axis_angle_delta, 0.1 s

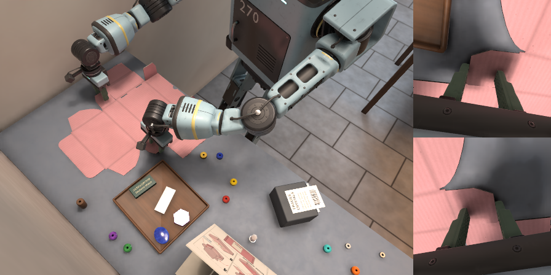R 574 -288 21, -1 8 -100, 18 -98 -8, 41. L 515 31 20, 2 -7 -100, 18 -98 8, 41. Base. Camera 747 522 976, -36 -37 -86, -80 59 8

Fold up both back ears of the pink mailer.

right position: -0.1 1.0 1.8; rotation: 0.98 0.03 0.18 0.8; gripper: 4.0
left position: 0.1 -0.9 1.9; rotation: -0.99 0.09 0.05 0.7; gripper: 4.0
base: 0.0 0.0 0.0
